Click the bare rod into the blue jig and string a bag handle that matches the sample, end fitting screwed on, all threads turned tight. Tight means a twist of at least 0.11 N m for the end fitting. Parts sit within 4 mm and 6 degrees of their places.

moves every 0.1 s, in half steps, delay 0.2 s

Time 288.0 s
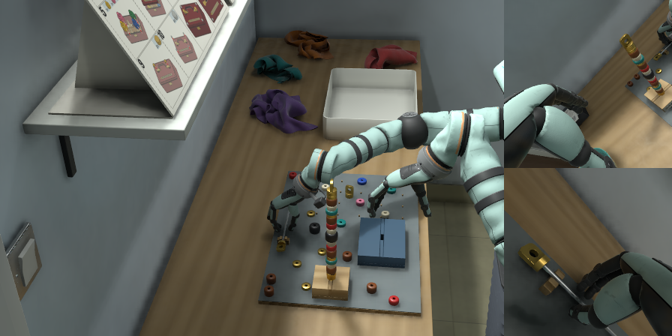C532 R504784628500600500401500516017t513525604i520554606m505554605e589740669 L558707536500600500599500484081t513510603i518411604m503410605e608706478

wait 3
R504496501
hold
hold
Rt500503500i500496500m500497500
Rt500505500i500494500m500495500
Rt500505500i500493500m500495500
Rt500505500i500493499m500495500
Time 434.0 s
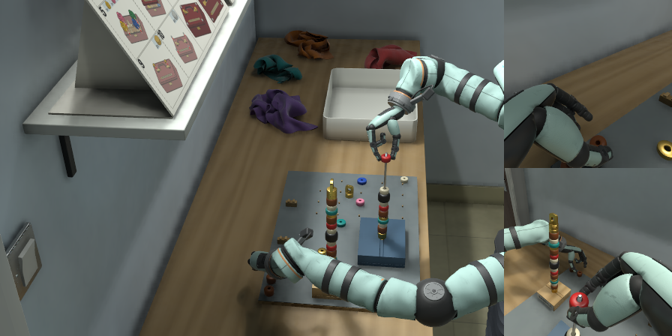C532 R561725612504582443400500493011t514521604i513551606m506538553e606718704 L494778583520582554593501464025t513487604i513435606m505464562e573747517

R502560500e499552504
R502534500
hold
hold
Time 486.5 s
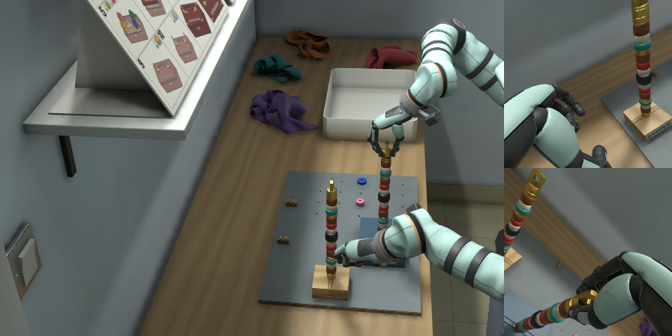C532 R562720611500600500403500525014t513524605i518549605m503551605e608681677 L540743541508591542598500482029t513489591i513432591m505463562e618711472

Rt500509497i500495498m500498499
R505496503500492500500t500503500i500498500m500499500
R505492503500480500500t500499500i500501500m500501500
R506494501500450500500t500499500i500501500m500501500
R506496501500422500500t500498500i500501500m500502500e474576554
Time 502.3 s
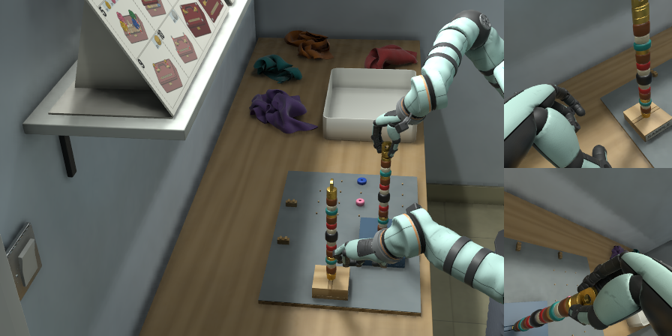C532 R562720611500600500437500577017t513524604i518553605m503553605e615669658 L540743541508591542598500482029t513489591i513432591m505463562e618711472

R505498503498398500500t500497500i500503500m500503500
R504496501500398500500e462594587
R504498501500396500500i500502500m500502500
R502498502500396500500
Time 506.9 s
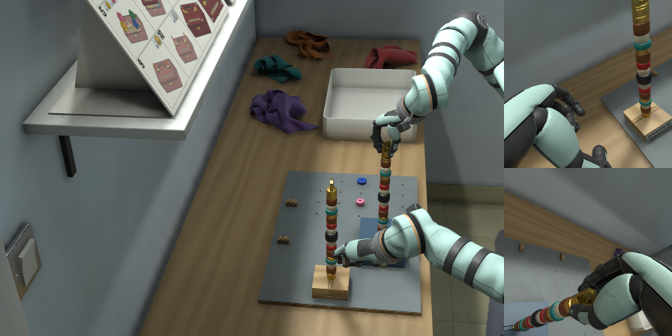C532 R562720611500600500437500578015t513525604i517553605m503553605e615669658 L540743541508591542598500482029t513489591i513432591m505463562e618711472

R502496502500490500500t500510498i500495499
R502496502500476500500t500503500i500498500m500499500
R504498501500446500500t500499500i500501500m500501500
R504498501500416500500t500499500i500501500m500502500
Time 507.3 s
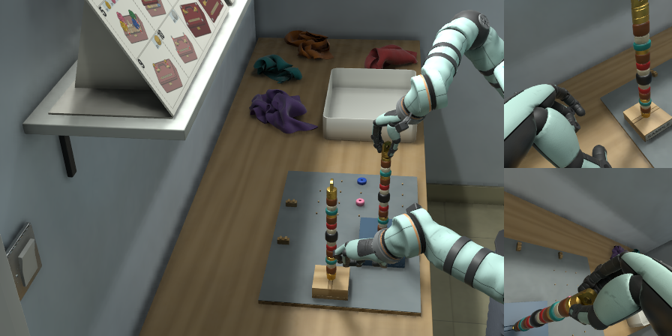C532 R562719611500600500434500576016t513525604i517553605m503553605e614670660 L540743541508591542598500482029t513489591i513432591m505463562e618711472

R504498501500400500500t500498500i500502500m500502500e458576602
R504498501498398500500t500498500i500502500m500502500
R504498501498398500500m500502500
R505498503500398500500m500502500
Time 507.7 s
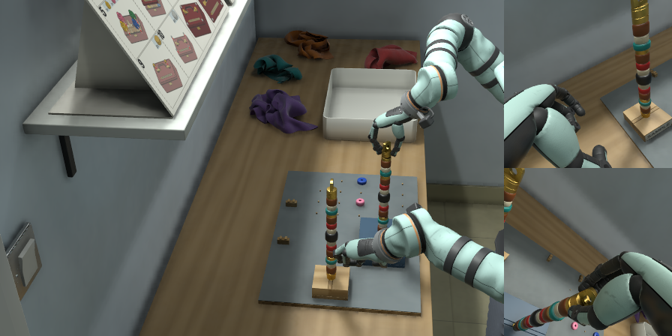C532 R562720611500600501405500531019t513523605i517555605m503555605e609679675 L541743541507591542598500482029t513489591i513432591m505463562e618711472

R505498503500400500500t500499500i500501500
R502498502498400500500i500502500m500501500
R502498502498398498500t499499500e470588512
R503498504500398498500m501501500
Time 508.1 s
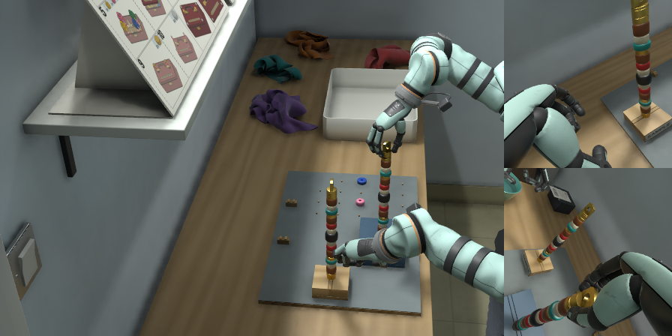C532 R563720611499600501410500457023t513522604i517556605m503557605e603698690 L541743541507591542598500482029t513489591i513432591m505463562e618711472

R503498504500398498500
R504498501500402500500t500499500
R504498501500416500500
R504498501500438498500
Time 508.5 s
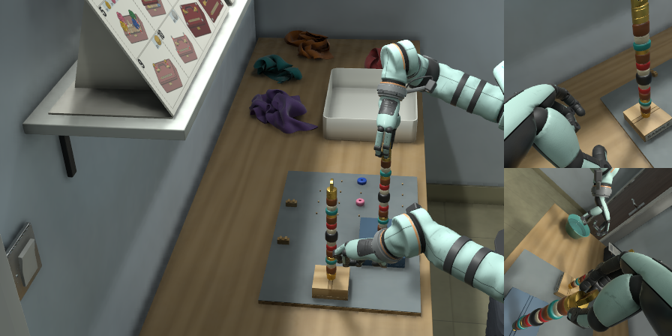C532 R563719611499600501465500406025t513521604i517558605m504558605e597713690 L540743541508591542598500482029t513489591i513432591m505463562e618711472

R504498501500466498500
hold
R502496502
hold
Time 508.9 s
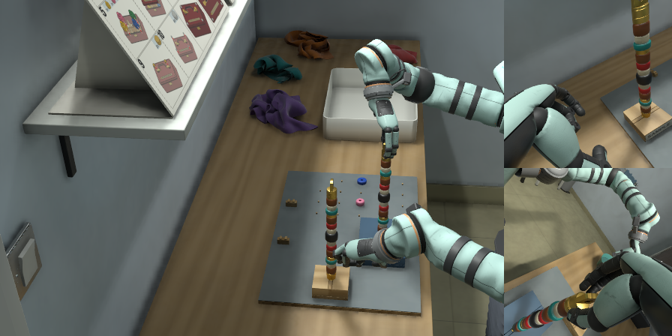C532 R563720611500600500512500401025t513520604i517558605m504558605e594716683 L540743541508591542598500482029t513489591i513432591m505463562e618711472

Rt500503500i500498500m500498500
Rt500505500i500496500m500495500
hold
Rt500502500i500499500m499500500
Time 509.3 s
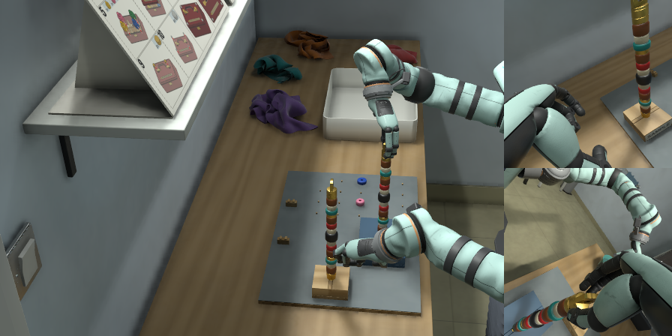C532 R563719611500600500512500401025t513521604i517558605m504558605e593715683 L541743541508591542598500482029t513489591i513432591m505463562e618711472

Rt500506498i500498499m500500499
Rt501511497i500495499m500499499
R502498502500502500500t501513496i500494498m500497499
R504498501500516500500i500493498m500497499
R504498499500532500500t501512497i500493498m500496499e505508513
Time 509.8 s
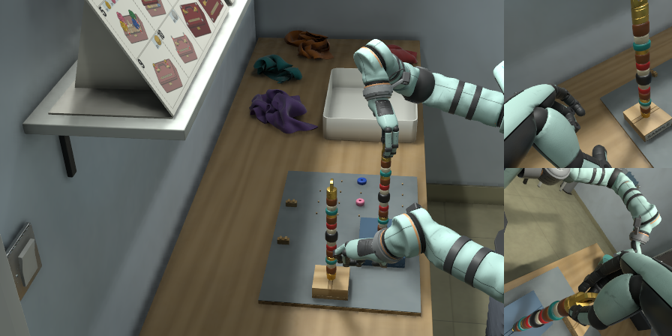C532 R563720612500600500512500401017t513525604i517554605m504555604e594715683 L540743541508591542598500482029t513489591i513432591m505463562e618711472

R502498500500552500500
R502498500500566500500
R502498500498572502500m500497499
R502498500498574502500t502512496
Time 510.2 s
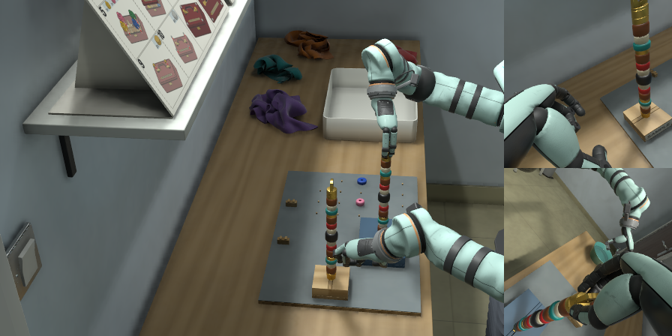C532 R563720611500600501481501402015t512526604i518553605m503554604e596714688 L541743541508591542598500482029t513489591i513432591m505463562e618711472

R500496500498574500500
R500498500500574500500
R500498500500574500500
R500498500498574500500
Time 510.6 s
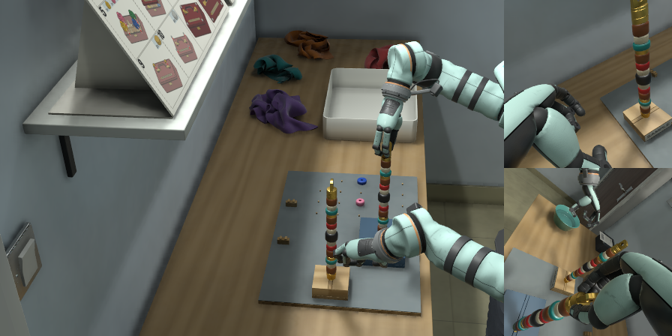C532 R563720611500600500437500422015t512525604i518553605m503554605e600708692 L541743541508591542598500482029t513489591i513432591m505463562e618711472

R500498500498574500500e513444473
R500498502500574500500
R500498502500576500500
R500496502500576500500
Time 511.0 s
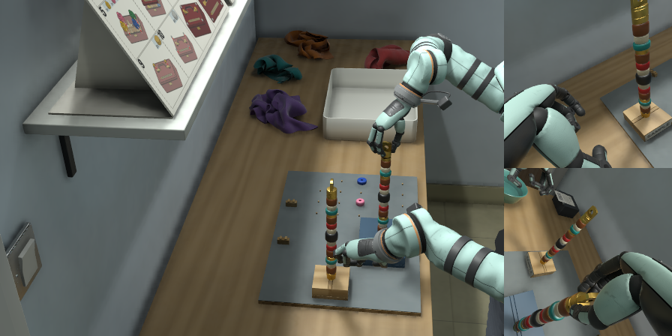C532 R563720611500600500405500468015t513526604i518553605m503554604e604695689 L541743541508591542598500482029t513489591i513432591m505463562e618711472

R500496502500574500500
R500498502500574502500
R500498502500574502500e517454428
R501498504500572500500
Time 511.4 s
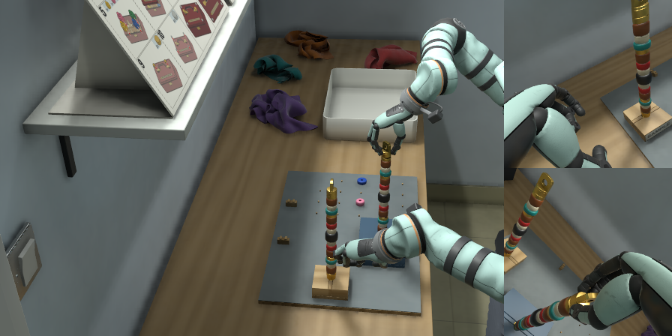C532 R562720611500600500403500524015t513526604i518553605m503554604e609680677 L541743541508591542598500482029t513489591i513432591m505463562e618711472

R501498504500560500500
R501496504500544502500
R503496504500524502500
hold
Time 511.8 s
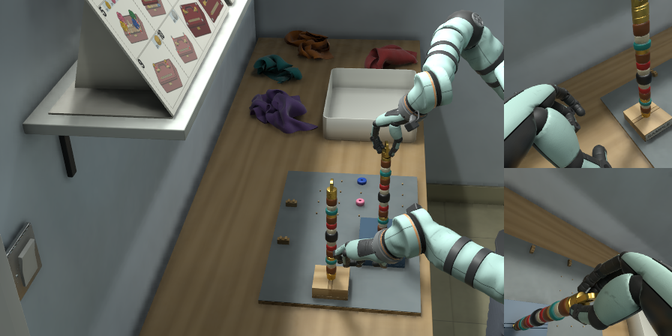C532 R562720611500600500428500569015t513525604i518553605m503554604e614671662 L541743541508591542598500482029t513489591i513432591m505463562e618711472

hold
hold
R502498502500490500500t501509498i499496499
R502498502500476500500t500503500i500499500m500499500
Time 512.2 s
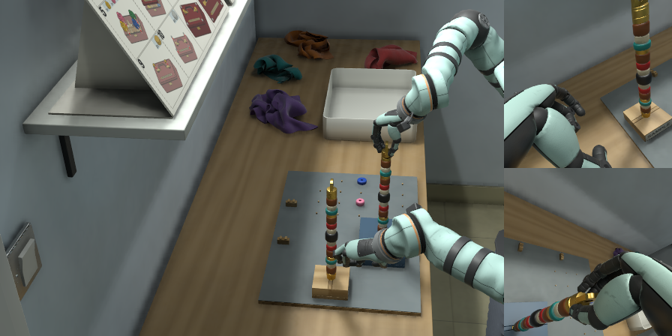C532 R562719611500600500436499577015t513525604i518553605m503554604e615669658 L541743541508591542598500482029t513489591i513432591m505463562e618711472

R503498504500446500500t500499500i500501500m500501500
R502498502500416500500t500499500m500502500e462558589
R504498501498404500500t499498500i500502500m500502500
R504498501498400500500m500502500
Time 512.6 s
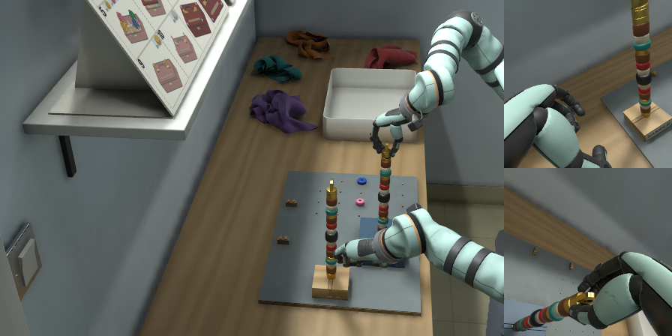C532 R562719611500600501412499547018t513524604i518554605m503555605e611675670 L541743541507591542598500482029t513489591i513432591m505463562e618711472

R504498501500400500500t499499500
R504496501500400500500
R504496501498400500500
R505498503498400500500t500499500e471596532
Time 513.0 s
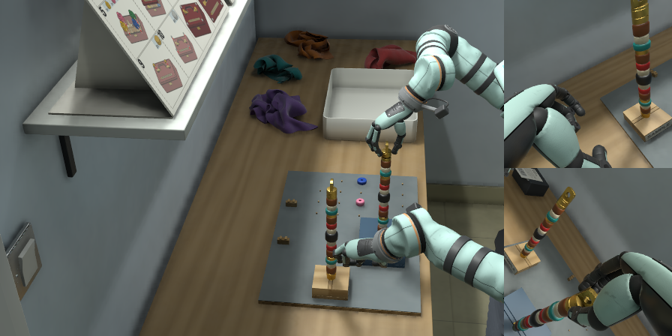C532 R562719611500600501403500474021t513522604i518556605m503557605e604693687 L540743541507591542598500482029t513489591i513432591m505463562e618711472

R503498504500398500500
R501498504500400500500i500501500m500501500
R503496504498400498500t500499500i500502500
R505498503498402498500t500499500
